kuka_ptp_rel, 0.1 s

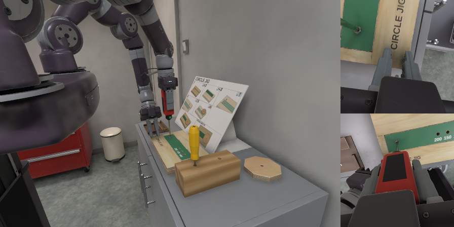R joints -50 62 6 64 0 48 50, 400 214 985, 1 1 -100, -1 -100 -1, 46. L joints 30 39 66 67 48 32 -167, 335 250 847, 1 -45 -89, -100 -1 0, 20. Torso joints 837. Base. Camera 192 -465 1183, 29 90 -32, 94 -32 -7

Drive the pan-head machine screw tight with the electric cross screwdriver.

R: GRIP(36.3)
L: GRIP(19.9)
